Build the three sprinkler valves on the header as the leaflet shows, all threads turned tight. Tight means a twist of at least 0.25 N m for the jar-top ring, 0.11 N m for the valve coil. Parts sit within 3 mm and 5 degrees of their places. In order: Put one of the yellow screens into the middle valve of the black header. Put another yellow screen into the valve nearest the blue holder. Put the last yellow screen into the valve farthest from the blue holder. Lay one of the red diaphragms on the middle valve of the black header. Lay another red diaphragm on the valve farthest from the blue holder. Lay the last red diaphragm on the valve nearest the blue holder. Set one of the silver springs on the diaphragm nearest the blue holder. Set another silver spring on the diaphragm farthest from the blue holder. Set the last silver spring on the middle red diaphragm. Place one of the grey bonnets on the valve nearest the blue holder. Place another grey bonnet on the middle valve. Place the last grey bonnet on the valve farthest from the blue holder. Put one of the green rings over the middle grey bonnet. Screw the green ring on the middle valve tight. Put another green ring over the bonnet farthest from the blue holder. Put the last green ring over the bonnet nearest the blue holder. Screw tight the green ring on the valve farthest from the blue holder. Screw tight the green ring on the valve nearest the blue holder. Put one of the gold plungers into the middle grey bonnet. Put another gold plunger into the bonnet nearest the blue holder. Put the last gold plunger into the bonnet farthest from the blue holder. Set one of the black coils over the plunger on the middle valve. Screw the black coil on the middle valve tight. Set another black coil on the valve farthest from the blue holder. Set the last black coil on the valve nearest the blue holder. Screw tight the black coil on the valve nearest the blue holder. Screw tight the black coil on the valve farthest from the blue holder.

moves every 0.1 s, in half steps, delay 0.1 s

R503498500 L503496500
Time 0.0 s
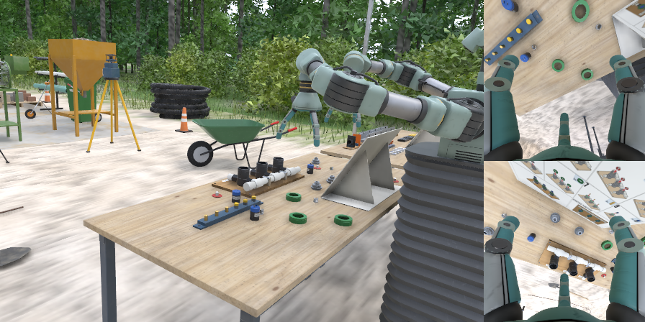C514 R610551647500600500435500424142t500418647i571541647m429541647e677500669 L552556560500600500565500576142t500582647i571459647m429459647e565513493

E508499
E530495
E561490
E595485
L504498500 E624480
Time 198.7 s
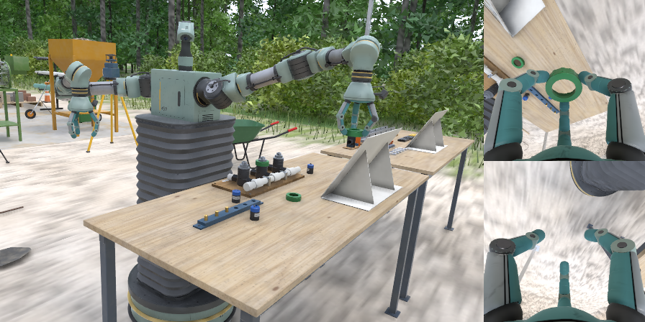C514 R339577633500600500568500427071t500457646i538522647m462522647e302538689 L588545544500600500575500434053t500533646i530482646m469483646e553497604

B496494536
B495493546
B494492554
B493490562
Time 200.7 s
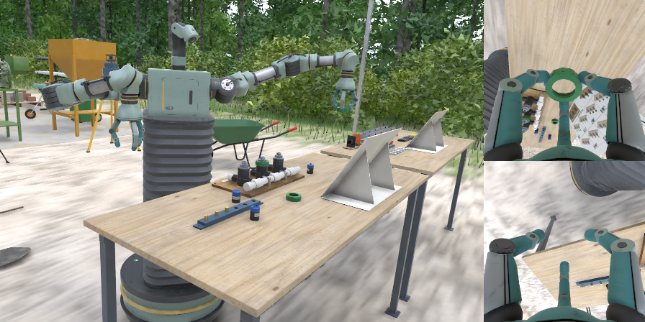C514 R400577593500600500600500506071t500457646i538522647m462522647e333538599 L627545729500600500599500516053t500533646i530483646m470482646e558497739

B500500507
B501501509
B502501518
B502501530
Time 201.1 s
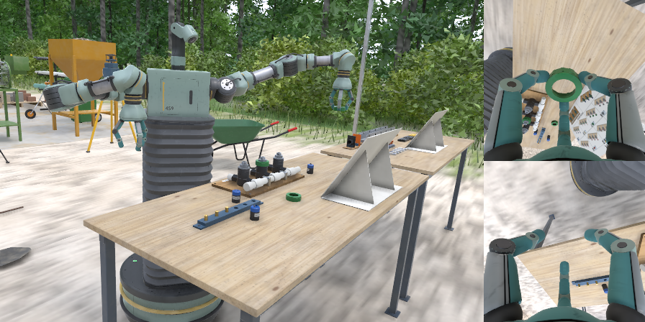C514 R403577592500600500600500509071t500457646i538522647m462522647e336538596 L625545736500600500598500519053t500533646i530483646m470482646e556497744

B503502541
B503503550
Li487507496m513508496 B504504558
B504504566
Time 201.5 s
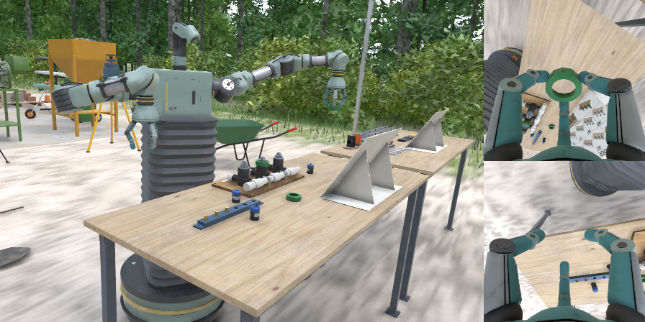C514 R417577589500600500598500520071t500457646i538522647m462522647e350538586 L621545757500600500595500530053t500533646i530483646m470482646e552497757

B505504572
B505505577
B506505580
B506505582
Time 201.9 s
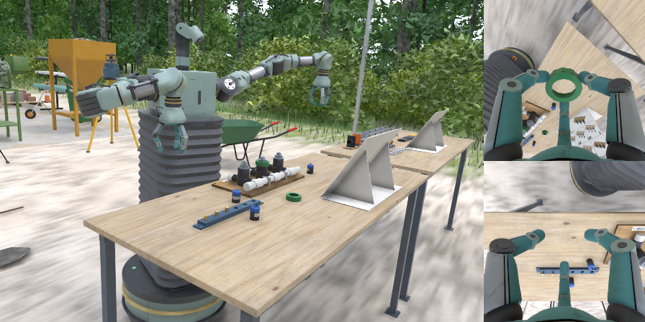C514 R442577589500600500592500540071t500457646i538522647m462522647e377538572 L609545795500600500587500549053t500533646i530483646m470482646e540497781

B506505583
B505505583
B505505581
B505505577
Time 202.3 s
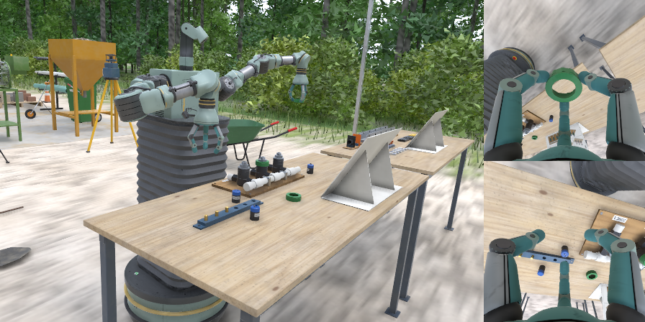C514 R472577595500600500579500561071t500457646i538522647m462522647e413538563 L584545835500600500573500568053t500533646i530483646m470482646e521497805

B505504571
B504504565
B504503558
B504503550
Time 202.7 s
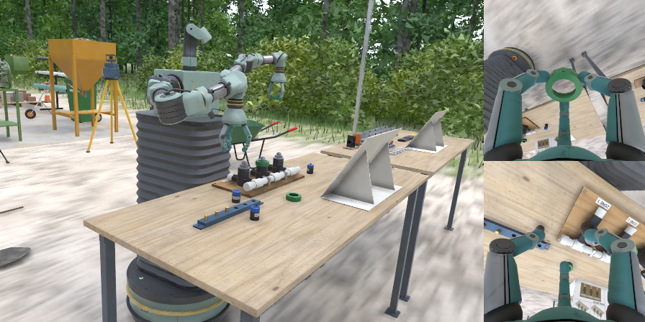C514 R496577606500600500565500576071t500457646i538522647m462522647e445538562 L555545864500600500557500582053t500533646i530483646m470482646e499497822

B503502541
B502502531
B501501520
B501501509
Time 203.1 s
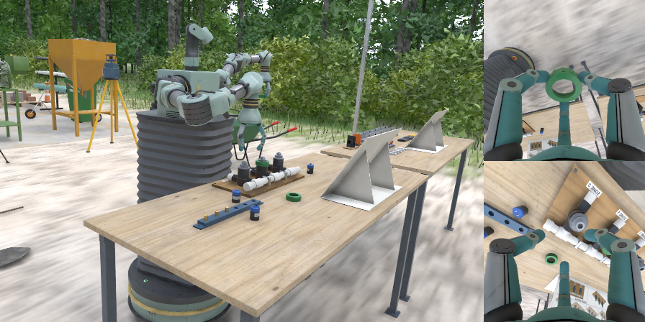C514 R508577615499600500555500584071t500457646i538522647m462522647e463538565 L535545878500600500546500589053t500533646i530483646m470482646e485497829

hold
hold
hold
hold
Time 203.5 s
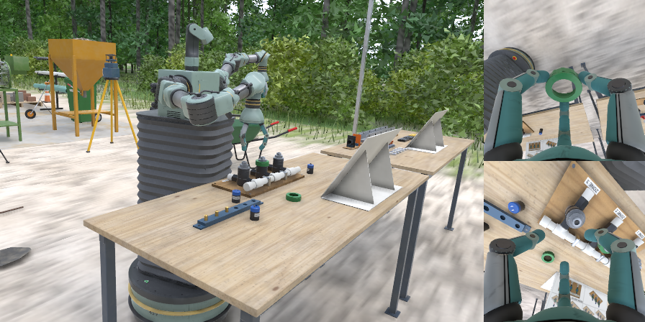C514 R510577616500600500554500584071t500457646i538522647m462522647e466538565 L532545880500600500545500589053t500533646i530483646m470482646e483497830

hold
E496500
E476500
E445500
E410500
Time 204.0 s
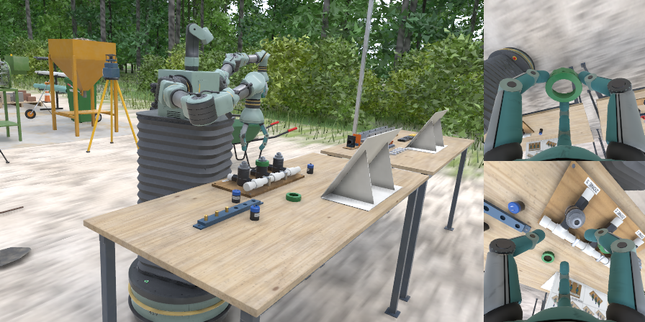C514 R510577616500600500554500584071t500457646i538522647m462522647e466538565 L532545880500600500545500589053t500533646i530483646m470482646e484497830

E381500
E364500
E361500
E374500
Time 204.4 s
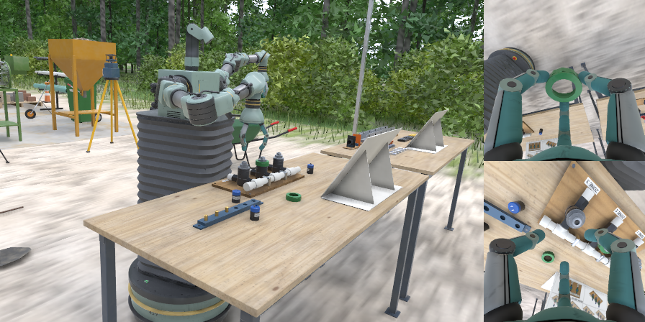C514 R510577616500600500554500584071t500457646i538522647m462522647e466538565 L532545880500600500545500589053t500533646i530483646m470482646e484497830

E401500
E438500
hold
hold
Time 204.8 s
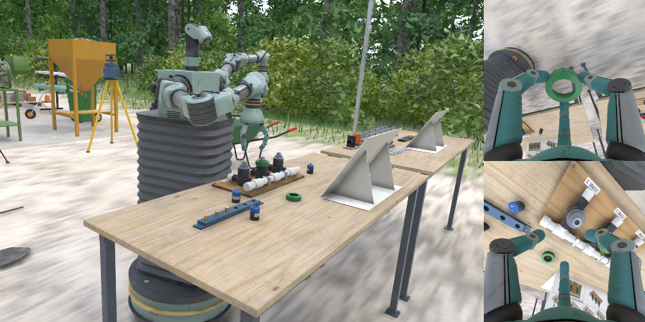C514 R510577616500600500554500584071t500457646i538522647m462522647e466538565 L532545880500600500545500589053t500533646i530483646m470482646e484497830

hold
hold
hold
hold
R507506493500478500500 L498498485
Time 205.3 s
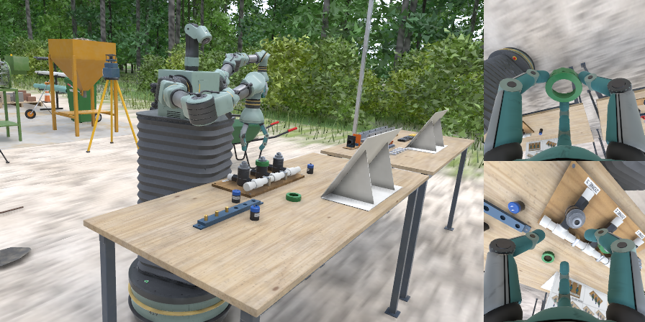C514 R510577616500600500554500584071t500457646i538522647m462522647e466538565 L532545880500600500545500589053t500533646i530483646m470482646e484497830

R519516488500452500500 L499502472500498500500
R541528479500420500500 L501504445
R560538472500400500500 L501506423500496500500
R582546462502386499500 L503510396500496500500
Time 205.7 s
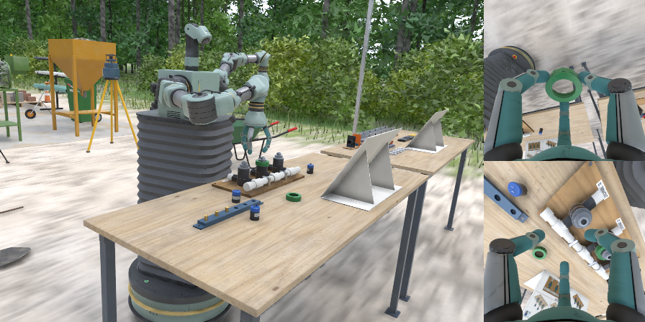C514 R515580614499600500525500597071t500457646i538522647m462522647e466537565 L533546874500600500544500590053t500533646i530483646m470482646e479496830

R599550454501382497500 L506512378500494500500
R612556448501380497500 L508516360e448512507
R618558444499380498500 L509516350499496498500e463520509
R612560448499380498500 L509518345499496498500e478524509
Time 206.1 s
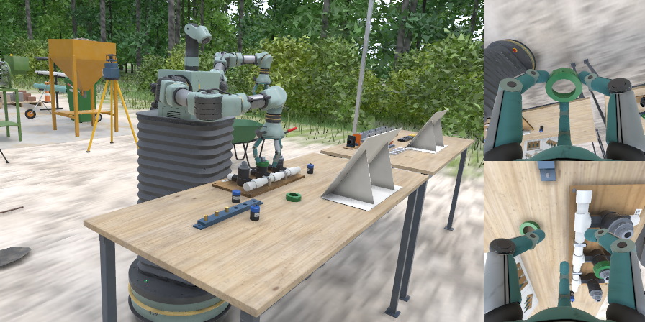C514 R532590606499600500456499590071t500457646i538522647m462522647e471535568 L534549853500600501542500591053t500533646i530483646m470482646e468496831

R599560454499380498500 L509520345497494499500e496526509
R577558465501380497500 L509522345e515528509
R560556472501380497500 L509524345498496501500e532532510
R540552482501380497500 L508524344498496501500e551536510
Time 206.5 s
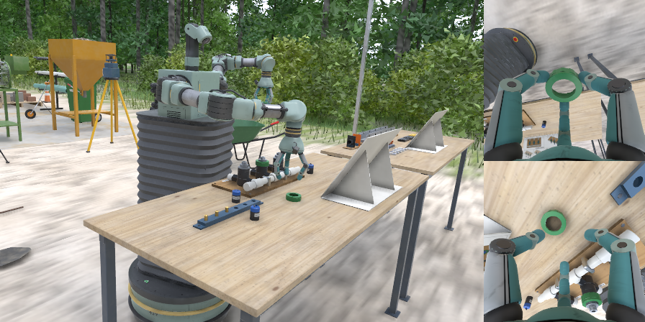C514 R549600598499600500408499539071t500457646i538522647m462522647e482536576 L536553826500600500539500592053t500533646i530483646m470482646e465500833

R525546487501382497500 L509526343498496501500e570542510
R513538494501396497500 L509526343497494499500e589548505
R505530497499418498500 L509526345e608554498
R502518499499450498500 L509526345500494500500e632566488
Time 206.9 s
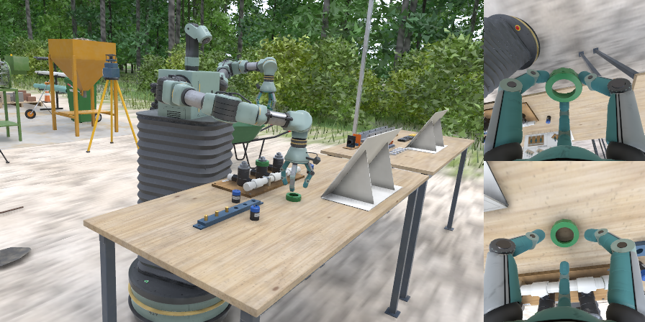C514 R554609596500600500404500473071t500457646i538522647m462522647e486537580 L538558799500600500536500593053t500533646i530483646m470482646e475507834

R497508499 L509528345e655590475
L508528348498496501500
L508528351497496499500e685638426
R497498499 L508528351497494499500e677618402
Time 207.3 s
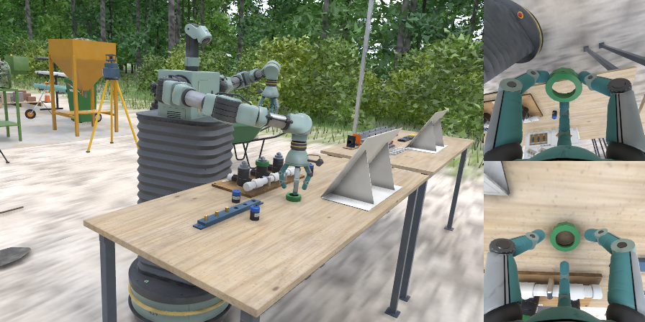C514 R554611596500600500409500458071t500457646i538522647m462522647e487538580 L540563772500600501534499594053t500533646i530483646m470482646e500521831

L509526345497494499500e662576386
L508524344500496500500e645534378
L508522344500496500500e628508369
L509522345500496500500e612496366
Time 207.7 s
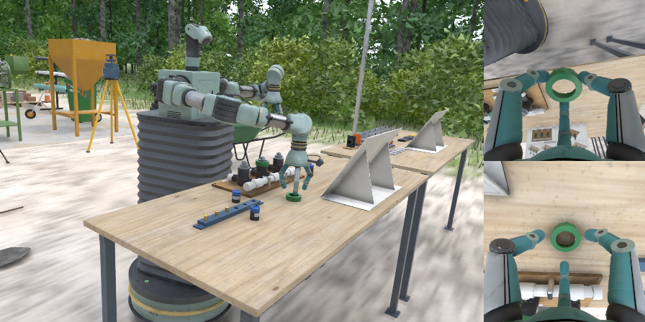C514 R554611596500600500409500458071t500457646i538522647m462522647e486538580 L542568746500600500531500595053t500533646i530483646m470482646e529537812

L509524345e598494363
L509522345499496498500e586502356
L507522346499496498500e573510350
L509520345497494499500e558504352
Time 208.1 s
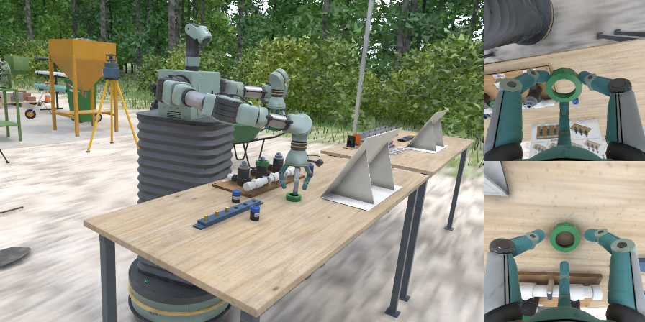C514 R554611596500600500409500458071t500457646i538522647m462522647e486538580 L544573719500600501529499596053t500533646i530483646m470482646e547536788

L510518347
L508516355498496501500
L507514365500496500500
R498498501500498500500 L506512385499494498500
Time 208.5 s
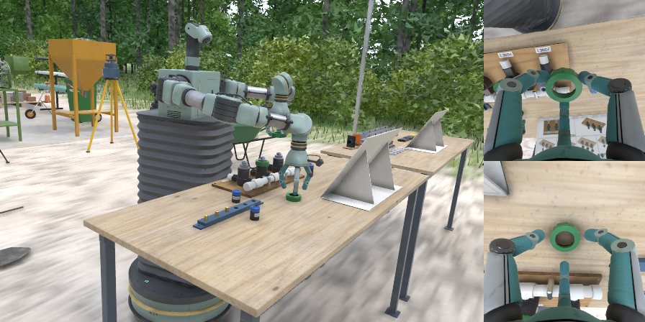C514 R554611596500600500409500458071t500457646i538522647m462522647e486538580 L545577692499600500526500596053t500533646i530483646m470482646e556536762

R498496501 L506510404
L502508432499496498500
L501504457
L501500478
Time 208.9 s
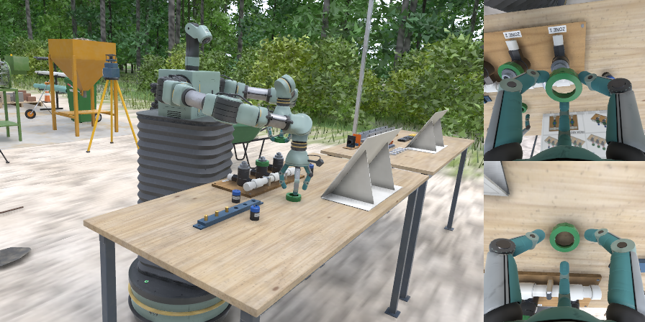C514 R554611596500600500409500458071t500457646i538522647m462522647e486538580 L546579676500600501524499597053t500533646i530483646m470482646e557537744

hold
hold
hold
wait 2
L498498504
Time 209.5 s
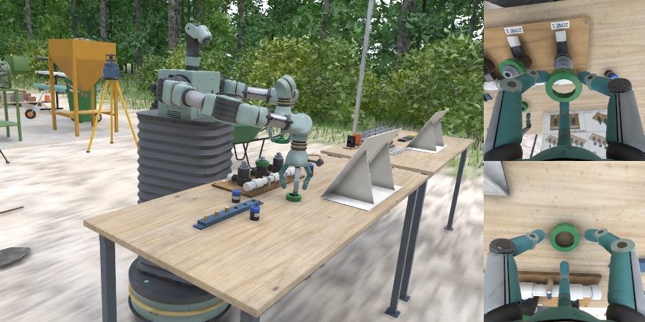C514 R554611596500600500409500458071t500457646i538522647m462522647e486538580 L547579674500600500523500597053t500533646i530483646m470482646e557537741

hold
L499498506
L498498504
hold
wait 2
